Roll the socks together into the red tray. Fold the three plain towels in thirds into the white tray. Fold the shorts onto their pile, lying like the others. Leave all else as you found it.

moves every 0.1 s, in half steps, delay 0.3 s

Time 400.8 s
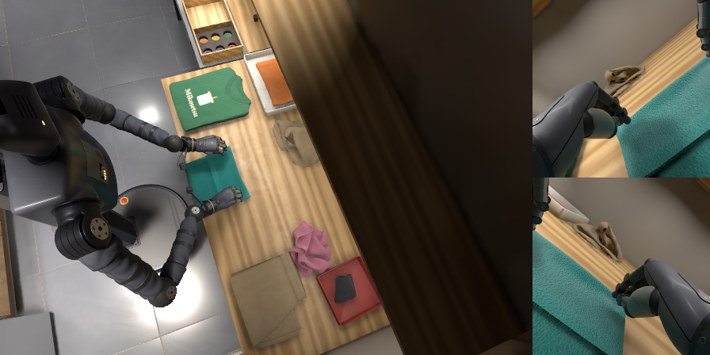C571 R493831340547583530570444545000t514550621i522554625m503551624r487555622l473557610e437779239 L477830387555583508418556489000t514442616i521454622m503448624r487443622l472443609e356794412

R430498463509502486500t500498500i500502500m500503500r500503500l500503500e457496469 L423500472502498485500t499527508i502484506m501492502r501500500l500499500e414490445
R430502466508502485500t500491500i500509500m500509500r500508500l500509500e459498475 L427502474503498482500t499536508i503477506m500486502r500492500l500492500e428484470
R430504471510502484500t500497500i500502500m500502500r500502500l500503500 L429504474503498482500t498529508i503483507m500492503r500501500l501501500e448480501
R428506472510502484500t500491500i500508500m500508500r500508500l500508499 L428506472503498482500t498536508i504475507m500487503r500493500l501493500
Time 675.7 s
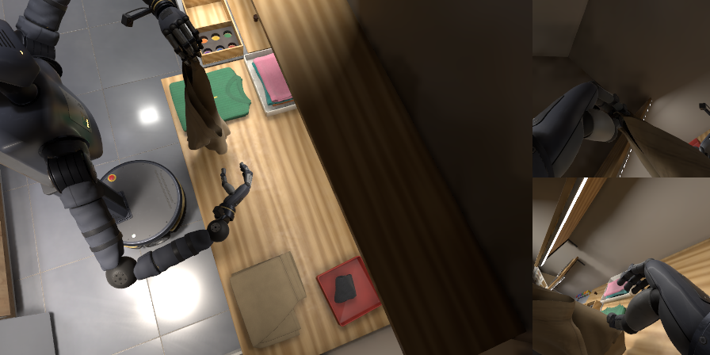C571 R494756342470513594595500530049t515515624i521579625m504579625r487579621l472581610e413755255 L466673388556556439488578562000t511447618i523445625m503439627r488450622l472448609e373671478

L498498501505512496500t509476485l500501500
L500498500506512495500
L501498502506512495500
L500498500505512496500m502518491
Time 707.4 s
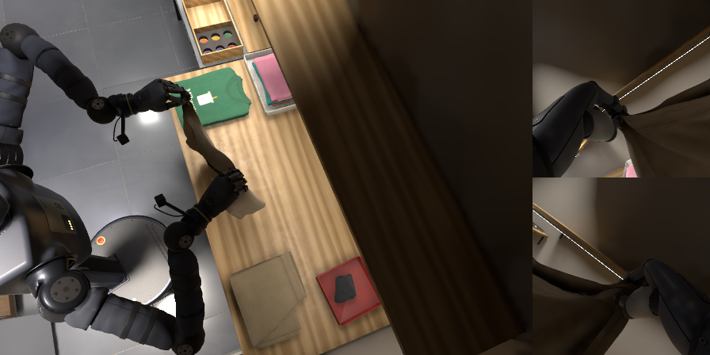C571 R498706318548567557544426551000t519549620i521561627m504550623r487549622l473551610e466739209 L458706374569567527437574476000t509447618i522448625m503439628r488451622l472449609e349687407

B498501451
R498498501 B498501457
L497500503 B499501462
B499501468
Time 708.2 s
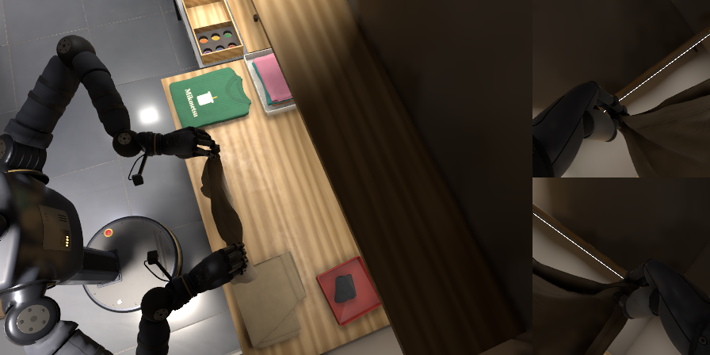C571 R501706266564567538558426534000t519549620i521561627m504550623r487549622l473551610e439739176 L481706332574567503433574497000t509447618i522448625m503439628r488451622l472449609e386687399

R500500503
hold
hold
hold
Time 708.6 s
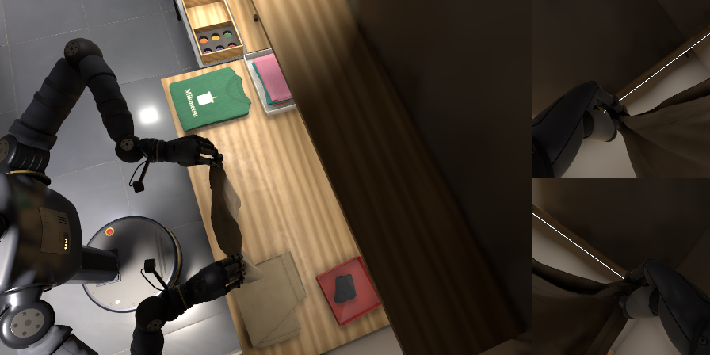C571 R500706260565567536559426532000t519549620i521561627m504550623r487549622l473551610e436739172 L483706327574567501433574500000t509447618i522448625m503439628r488451622l472449609e390687398

B500500500
hold
hold
hold
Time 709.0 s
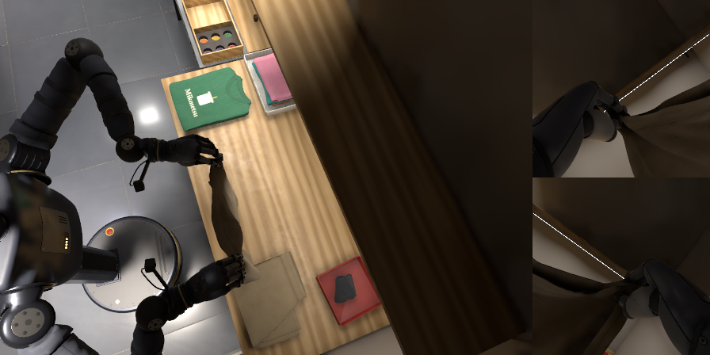C571 R500706261565567536559426532000t519549620i521561627m504550623r487549622l473551610e436739172 L483706327574567500433574499000t509447618i522448625m503439628r488451622l472449609e390687398

hold
hold
hold
hold
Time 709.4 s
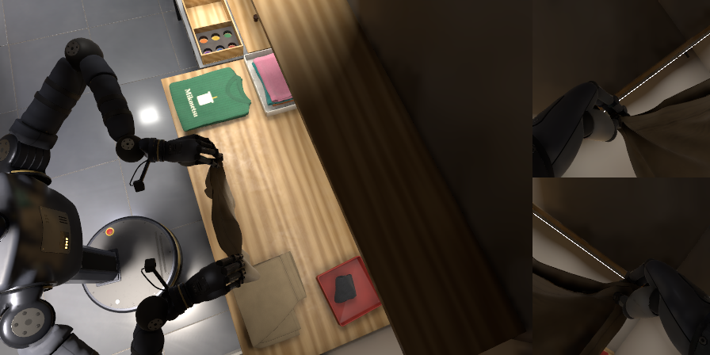C571 R500706261565567536559426532000t519549620i521561627m504550623r487549622l473551610e436739172 L483706327574567500433574499000t509447618i522448625m503439628r488451622l472449609e390687398

hold
hold
hold
hold
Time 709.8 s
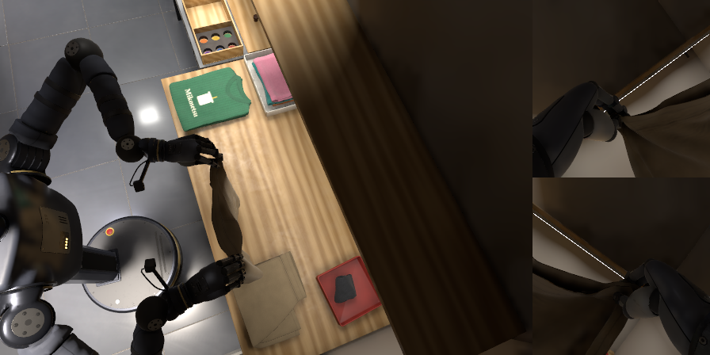C571 R500706260565567536559426532000t519549620i521561627m504550623r487549622l473551610e436739172 L483706327574567500433574499000t509447618i522448625m503439628r488451622l472449609e390687398

hold
R502500506 L502500506
R509500513 L506500513
R516498521 L513500521500498500500
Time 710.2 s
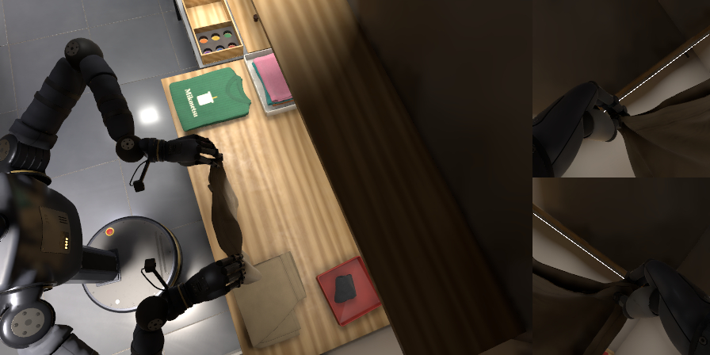C571 R500706261565567536559426532000t519549620i521561627m504550623r487549622l473551610e436739172 L483706327574567500433574499000t509447618i522448625m503439628r488451622l472449609e390687398

R521498527500498500500 L518500530
R526500533 L520500533
R526500536500498500500 L520500535500498500500
R526500536 L520498538
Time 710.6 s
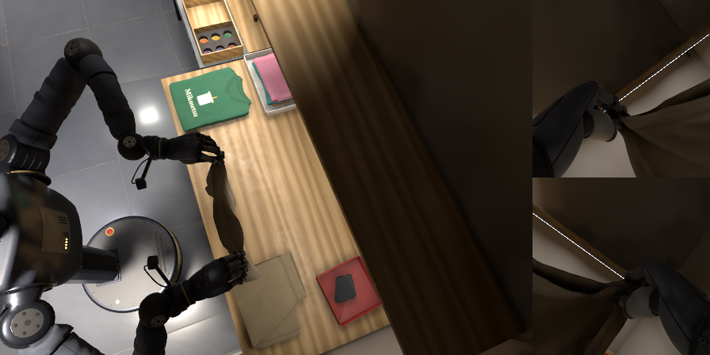C571 R502706263565567536559426532000t519549620i521561627m504550623r487549622l473551610e438740175 L484706330574567501433574499000t509447618i522448625m503439628r488451622l472449609e389688399

R526500536502498499500 L520500538
R524502537 L522500537500498500500e490502506
R526502536499498498500 L522502537e491502505
R525500534 L520500535500498500500e492504507
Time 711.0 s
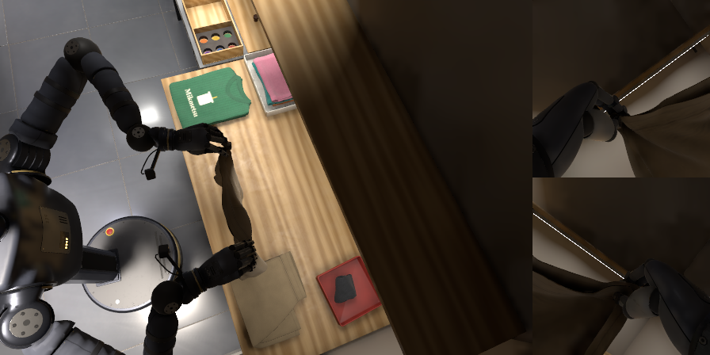C571 R508706270564567537559426533000t519549620i521561627m504550623r487549622l473551610e443740183 L489706337574567502433574498000t509447618i522448625m503439628r488451622l472449609e387691401

R523500536500498500500 L519500537e492508507
R523502536 L519502537500498497500e492508507
R524502537 L517504538
R524500537502498499500 L519502537500498500500
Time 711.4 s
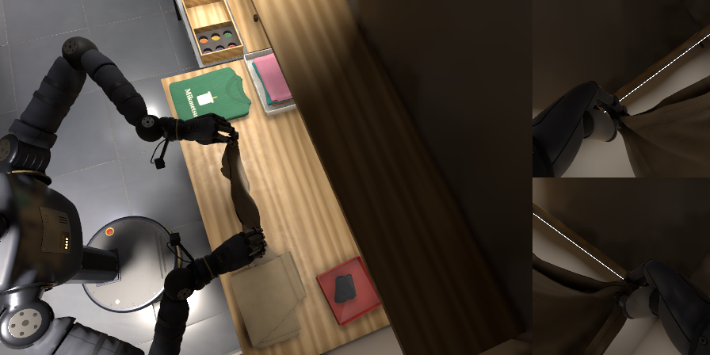C571 R513706278564567537558426534000t519549620i521561627m504550623r487549622l473551610e447741191 L493707345574567503433574498000t509447618i522448625m503439628r488451622l472449609e385692402

R523502536 L519502537500498500500
R522504534500498500500 L519502537500498500500
R520502535 L517502538500498500500
R522502537500498500500 L517502538500498500500
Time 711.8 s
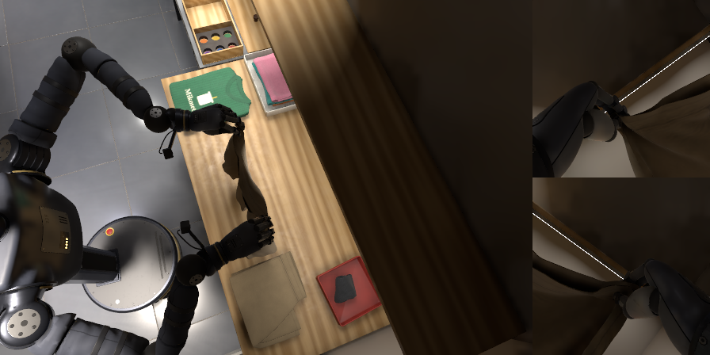C571 R519707287564567538557426535000t519549620i521561627m504550623r487549622l473551610e450741199 L498707354574567504433574497000t509447618i522448625m503439628r488451622l472449609e383693403

R522504537 L516504537500498500500
R522504537 L516506537
R520506535502498499500 L517506538500498500500
R519508537 L516506537e498502501
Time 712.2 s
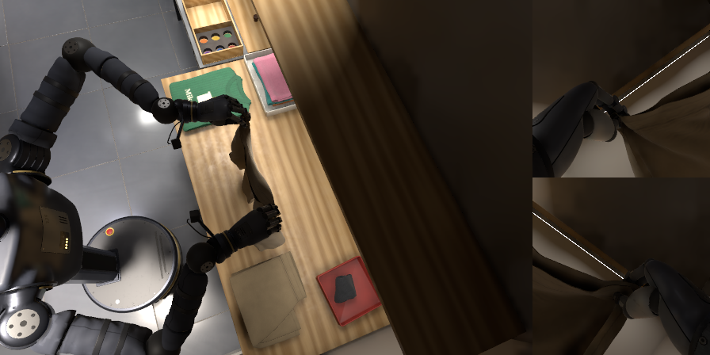C571 R524708295563567539557426536000t519549620i521561627m504550623r487549622l473551610e452740207 L502708362574567505433574496000t509447618i522448625m503439628r488451622l472449609e383695404

R519510537 L516508537e498502501
R519510537 L514510538502498499500e501506502
R519512537 L514514538
R519512537500498500500 L514514538
